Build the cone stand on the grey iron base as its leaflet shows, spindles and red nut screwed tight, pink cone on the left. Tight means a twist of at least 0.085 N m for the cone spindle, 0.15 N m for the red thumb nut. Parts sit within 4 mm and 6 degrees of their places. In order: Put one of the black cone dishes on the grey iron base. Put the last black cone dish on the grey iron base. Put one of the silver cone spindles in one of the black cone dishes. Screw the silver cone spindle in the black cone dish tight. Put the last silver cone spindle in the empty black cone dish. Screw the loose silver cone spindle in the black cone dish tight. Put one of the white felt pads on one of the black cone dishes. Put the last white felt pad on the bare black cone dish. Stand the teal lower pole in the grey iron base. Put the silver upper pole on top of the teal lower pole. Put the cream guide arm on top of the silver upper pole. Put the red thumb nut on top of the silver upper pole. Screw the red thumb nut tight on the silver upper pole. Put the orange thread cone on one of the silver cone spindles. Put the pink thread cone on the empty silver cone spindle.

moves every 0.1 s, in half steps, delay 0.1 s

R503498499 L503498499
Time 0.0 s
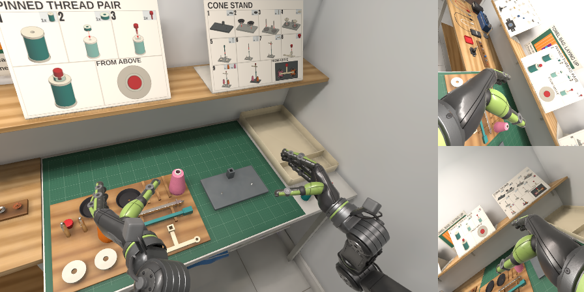C544 R561622353406516529526480594096t515488623i521606624m504606625r487607622l472604602e633689321 L472617330502512599597475501096t515512623i521394624m504394625r487393622l472396602e461658243

B504498504
L504496498 B513494516
B525490531
B537485545
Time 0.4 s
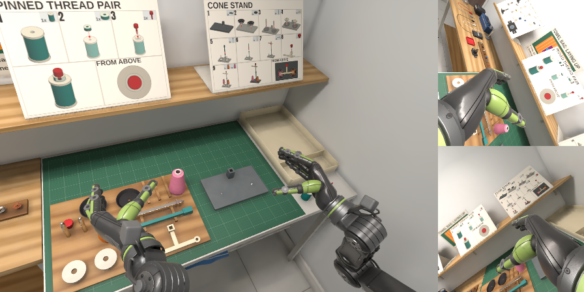C544 R558622355405516526523479595096t515488623i521606624m504606625r487607622l472604602e632689325 L470616328498511599597475504096t515512623i521394624m504394625r487393622l472396602e461658243

B546481555
R502502508 B552480563
B556479567
B556479568
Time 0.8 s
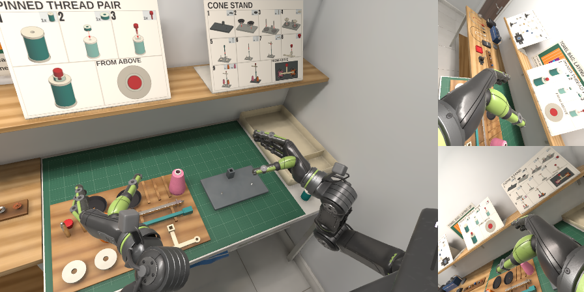C544 R544622371402516509506480598096t515488623i521606624m504606625r487607622l472604602e623689350 L462617329481512597594475521096t515512623i521394624m504394625r487393622l472396602e467658242

B552480564
B546482556
B537485545
L504496493 B526489532
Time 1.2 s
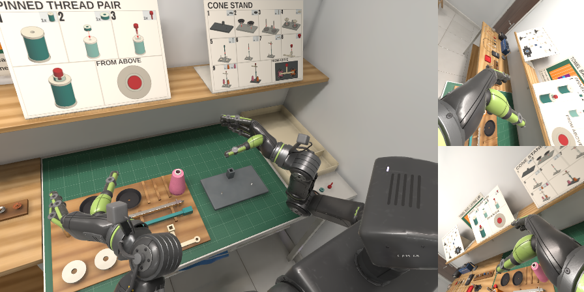C544 R524623383402516490487480597096t515488623i521606624m504606625r487607622l472604602e605689378 L451617327463512592589475539096t515512623i521394624m504394625r487393622l472396602e474659242

B514494517
hold
hold
hold
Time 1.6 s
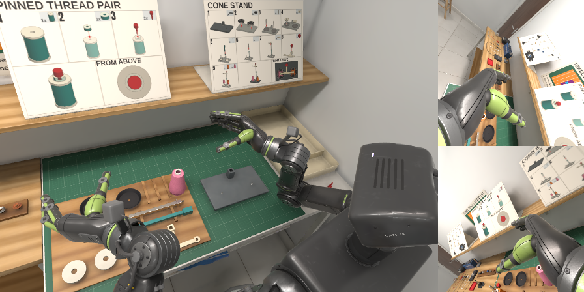C544 R520622385402516486483479596096t515488623i521606624m504606625r487607622l472604602e598689387 L449617326459512591587475543096t515512623i521394624m504394625r487393622l472396602e476659243

hold
hold
hold
hold
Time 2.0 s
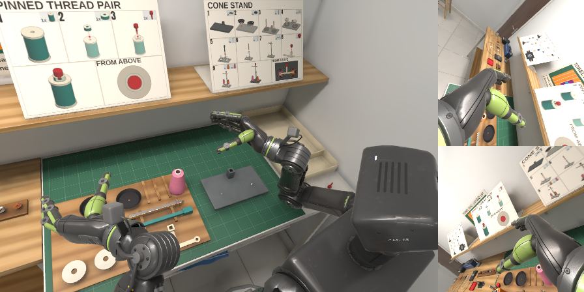C544 R520622385402516486483480596096t515488623i521606624m504606625r487607622l472604602e598689387 L449617326459512591587475542096t515512623i521394624m504394625r487393622l472396602e476658242

hold
hold
hold
R508480503498494499500e501478524 L503506507496504500500
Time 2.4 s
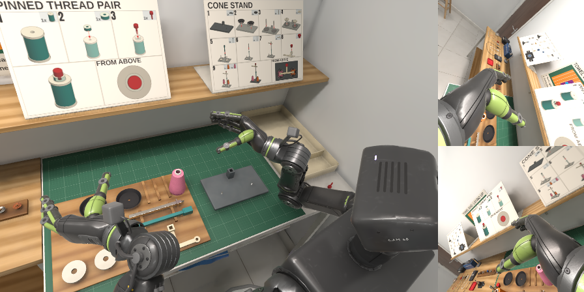C544 R520622385402516486483480596096t515488623i521606624m504606625r487607622l472604602e598689387 L449617326459512591587475542096t515512623i521394624m504394625r487393622l472396602e476658242

R516464505498488499500e511456550 L501516513491510499500
R532464516496484500500e542454568 L500532519488516497500
R550472525493478500500e573464568 L500546522485518497500
R568480532492470502500e597482556 L500556529484522499500
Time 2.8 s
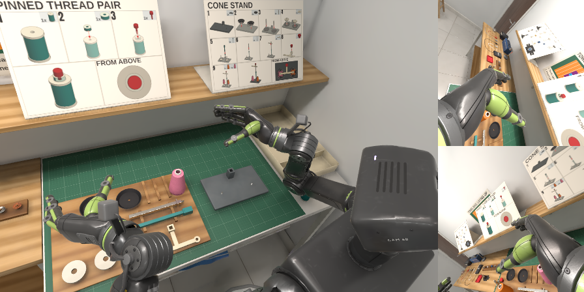C544 R524616387404516476473482595096t515488623i521606624m504606625r487607622l472604602e603682396 L449623329468519593590476536096t515512623i521394624m504394625r487393622l472396602e477661243

R577488535491466503500e611498538 L500562533481526500500
R585494538492466502500 L498564537479528499500
R592498538494470498500 L498562539479528499500
R595504533495478492500 L498560544480528501500
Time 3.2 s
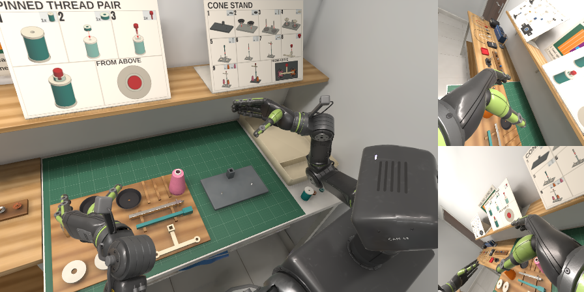C544 R542614394413513453451488587096t515488623i521606624m504606625r487607622l472604602e626680405 L449638337487533593596480521096t515512623i521394624m504394625r487393622l472396602e480670243

R598510530498488489500 L498560547480528501500
R597516522502500482500 L499560549479526503500
R596524517505510477500 L500560552478524505500
R594530509507516474500e587482487 L500560555477524506500
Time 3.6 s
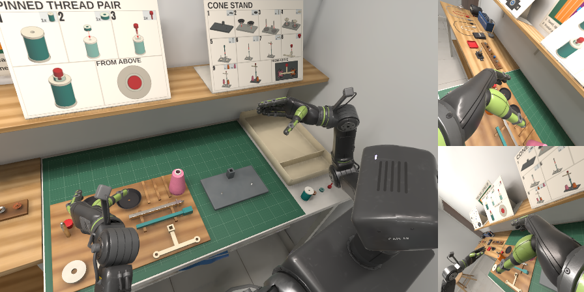C544 R563617400417522449446494584096t515488623i521606624m504606625r487607622l472604602e647678405 L449653348505548588599484503096t515512623i521394624m504394625r487393622l472396602e480669243

R588534504508518472500 L499560557475524505500
R571532501506516475500 L500560559474520507500
R555526500502512482500 L500560562475518510500
R541516503500506488500 L502562563474518511500
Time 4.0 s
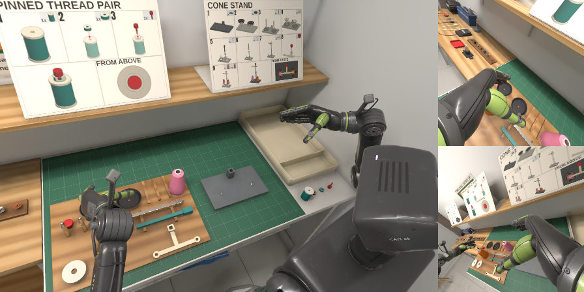C544 R581624401417539461457498590096t515488623i521606624m504606625r487607622l472604602e665675402 L449667360516564575599488489096t515512623i521394624m504394625r487393622l472396602e475667251

R531508503502502494500 L502564563472516513500
R519504503 L503566562472514513500
L504566560473514516500
L505568555473514516500
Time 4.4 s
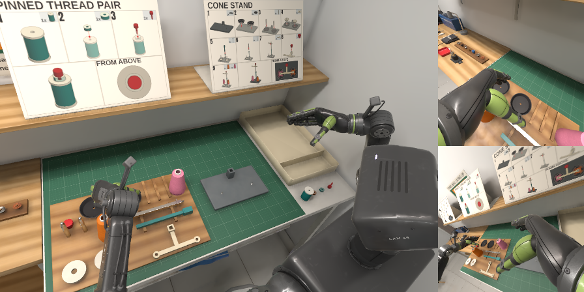C544 R586626402417542463458500591096t515488623i521606624m504606625r487607622l472604602e670676399 L449683374518580557598494479096t515512623i521394624m504394625r487393622l472396602e474673268

L505570548476514515500
L504560534480512513500
L505546522486510510500
L504534512490508508500
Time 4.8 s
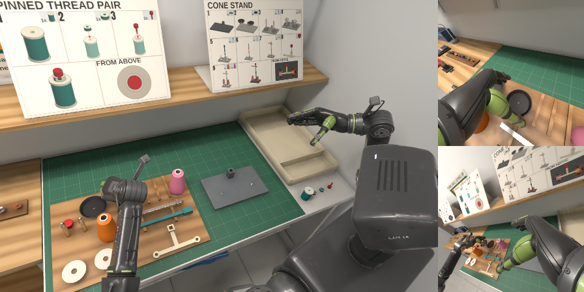C544 R586626402418542462458500591096t515488623i521606624m504606625r487607622l472604602e670676399 L449697382514590542595499470096t515512623i521394624m504394625r487393622l472396602e476676282

L503524507492506505500
L501512503496502502500
hold
hold
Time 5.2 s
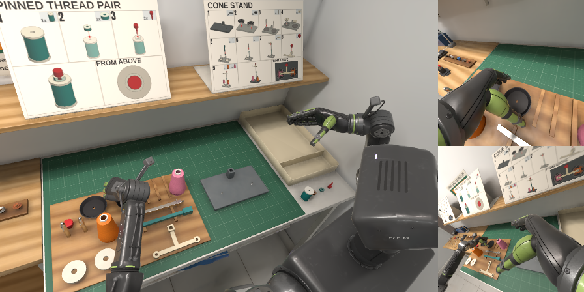C544 R586626402417542462458500591096t515488623i521606624m504606625r487607622l472604602e670676399 L450703385512593535594500466096t515512623i521394624m504394625r487393622l472396602e477677285

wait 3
R502496497 L502496497
hold
L501496498
hold
hold
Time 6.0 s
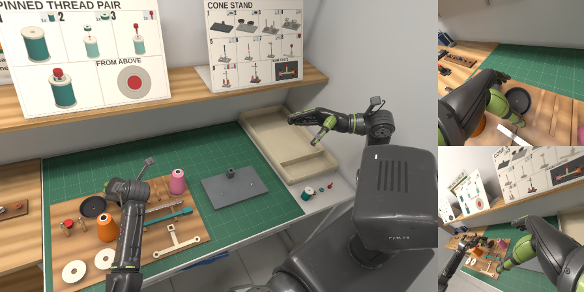C544 R586626402417542462458500591096t515488623i521606624m504606625r487607622l472604602e670675399 L450703384512593536594500466096t515512623i521394624m504394625r487393622l472396602e477677284

hold
Li499500500m500507500r500502500
Li497500500m500533494r500520501l501508504
Li495500500m501555473r501551487l503537506
Li495500500m502551457r502562458l507561486
Lm502528461r502542447l506553460
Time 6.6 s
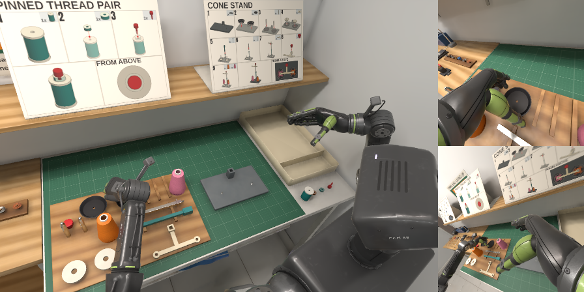C544 R586626402417542462458500591096t515488623i521606624m504606625r487607622l472604602e670675399 L450703384512593536594500466085t515512623i518395624m504429618r488418621l473409608e477677284

Lr502515462l505527456
Lm500503492l501504474
Lm500500494l500500491
Lr500500498
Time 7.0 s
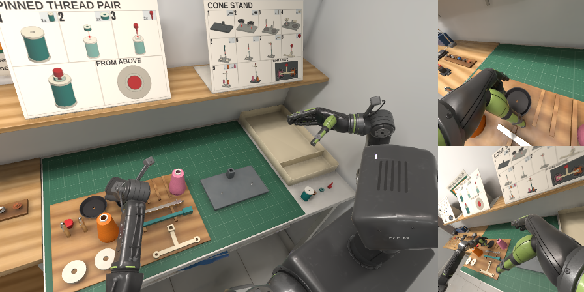C544 R586626402417542462458500591096t515488623i521606624m504606625r487607622l472604602e670675399 L450703384512593536594500466071t515512623i515395624m506457579r490460569l479462565e477677284

Lr500500498l500500498
Lr500500498l500500498
hold
Lr500500499l500500498
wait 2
L499510497
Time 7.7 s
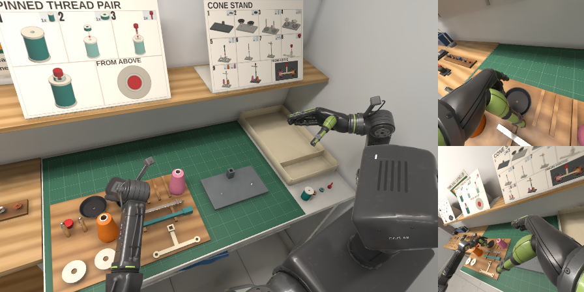C544 R586626402417542462458500591096t515488623i521606624m504606625r487607622l472604602e670675399 L450703384512593536594500466072t515512623i515395624m506456574r490460566l479461560e477677284

L497522498
L497532501
L499534502e504506498
L500530500
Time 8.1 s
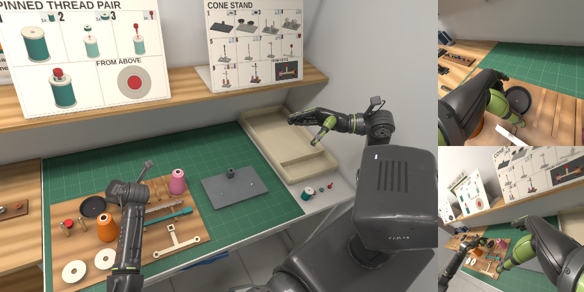C544 R586626402417542462458500591096t515488623i521606624m504606625r487607622l472604602e670675399 L449708385512593536594500466072t515512623i515395624m506456574r490460566l479461560e478679284

L500522500
R500498496 L502516501
L503512499
L503506499
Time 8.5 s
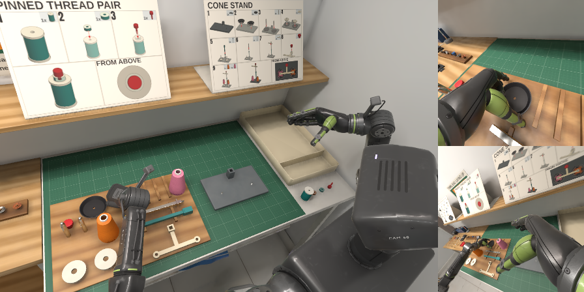C544 R586626401417542462458500591096t515488623i521606624m504606625r487607622l472604602e670675399 L449713385512593536594500466072t515512623i515395624m506456574r490460566l479461560e478680284

R501498498
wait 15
Lt500499501i500502501
Lt500488502i500517502
Lt500488501
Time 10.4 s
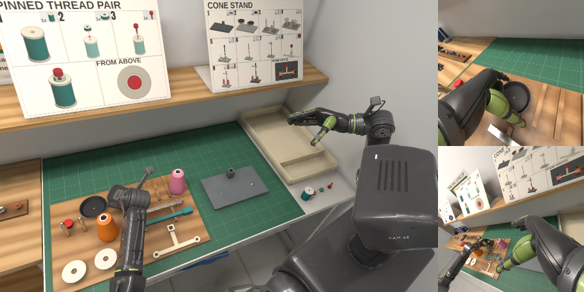C544 R586626401417542462458500591096t515488623i521606624m504606625r487607622l472604602e670675399 L449715385512593536594500466071t515512623i515395624m506456574r490460566l479461560e479681284

Lt500487501i500513500
Lt500497502i500500501
Lt499491503i500507502m500500498r500499498l500499498
Lt500486502i501516502m500500497r500500497l501500497
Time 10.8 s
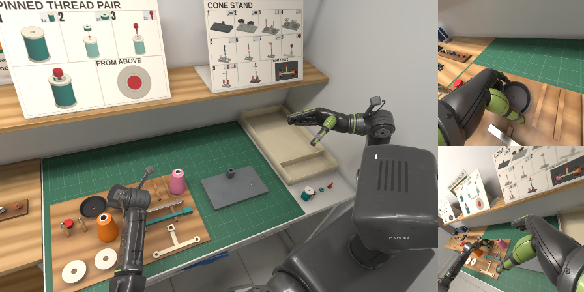C544 R586626401417542462458500591096t515488623i521606624m504606625r487607622l472604602e670675399 L449714385512593536594500466060t515505625i515405625m506456574r490460566l479461560e479681284

Lt500484502i501518501m500500497r500500497l501499497
Lm500500497r500500497l501499497
Lt500483502m500500497r500500497
Lm500500497r500500497l500500498
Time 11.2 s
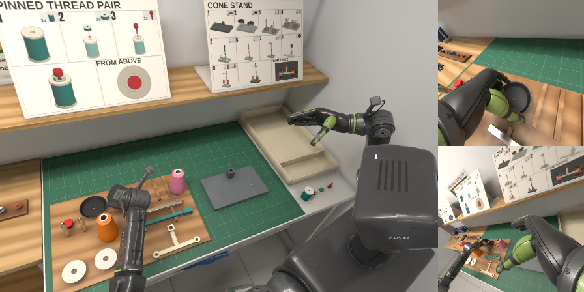C544 R586626401417542462458500591096t515488623i521606624m504606625r487607622l472604602e670675399 L449714385512593536594500466059t515506625i515407626m506456570r490460562l479460556e479681284

Lm500500497r500500497l500500498
L501490498
L501480498m500500497r500499497l500499498
L501468498500504500500
L506460499500506500500m500500497l500499498
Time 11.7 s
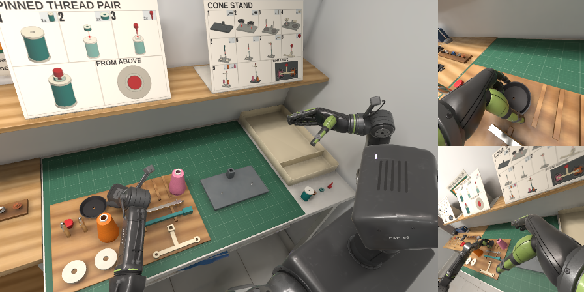C544 R586626401417542462458500591096t515488623i521606624m504606625r487607622l472604602e670675399 L449713385512593536594500466059t515505625i515407626m506456566r491460559l479460553e478680284

L513446501500510500500m500499498r499499499
L524436504500514500500
L539430506500516500500
L556428510500520500500m500500499r500499499l500499499
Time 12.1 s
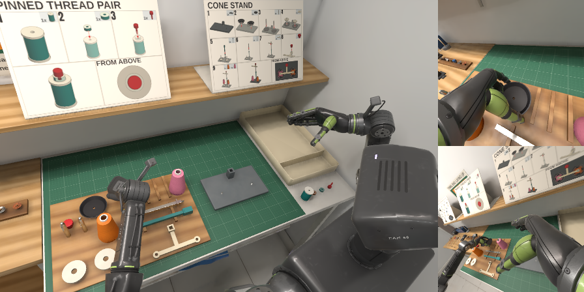C544 R586626401417542462458500591096t515488623i521606624m504606625r487607622l472604602e670675399 L452702386515593535591500459059t515505625i515407626m506455563r490459557l478459552e476677284

L570432514500522500500
L577440517500522500500e494482525
L583450518500522500500
L590458520500522500500
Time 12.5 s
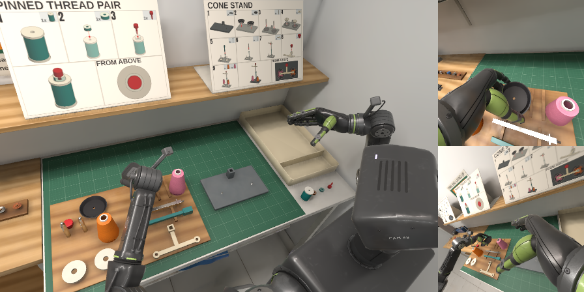C544 R586626401417542462458500591096t515488623i521606624m504606625r487607622l472604602e670675399 L467688389520593532584501446059t515505625i515407626m506455562r490458556l478458551e475673289

L593468522500522500500
L592476524500520500500
L594484525500520500500
L595490523500518500500
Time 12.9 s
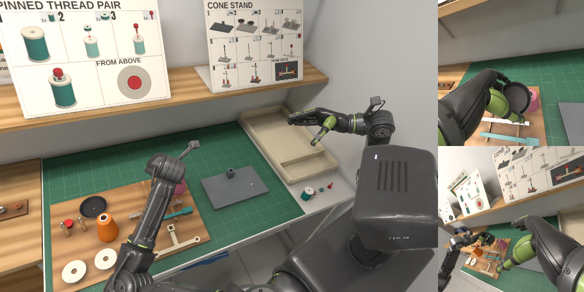C544 R586626402417542462458500591096t515488623i521606624m504606625r487607622l472604602e670675399 L487681394524593528574501433059t515505625i515407626m506455562r490458556l478458551e476672298

L596496524500518500500
L595502526500516500500e525504550
L594506525500514500500e528504549
L595510523500514500500e533508548
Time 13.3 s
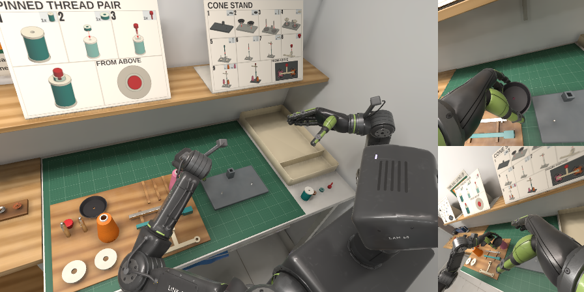C544 R586626402417542462458500591096t515488623i521606624m504606625r487607622l472604602e670675399 L509680400528593524564501423059t515505625i515407626m506455562r490458556l478458551e482673309

L595516523502512501500
L592518524502510501500
L590522522500510500500
L590526522501510498500
